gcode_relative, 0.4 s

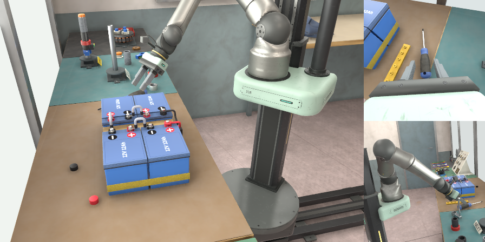R 330 -382 837, 67 -21 -71, -30 -95 0, 48. Camera 1133 392 1312, -70 -51 -50, -58 81 -1

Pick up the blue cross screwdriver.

G91 G1 X2.5 Y-0.8 Z-15.4 A-0.4 B-0.3 C-0.5 S41.3
